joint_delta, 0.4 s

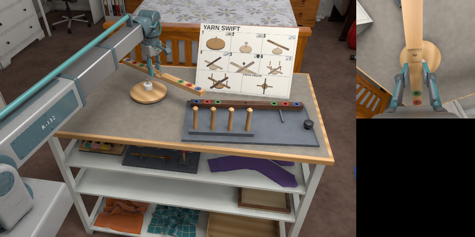R joints 14 94 166 166 0 -94 -74, 814 -196 129, 0 -1 -100, -86 51 0, 29. Torso joints 633. Base. Camera -293 -534 778, 76 17 -62, 18 -98 -4

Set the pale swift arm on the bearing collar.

R451499503503504504597471
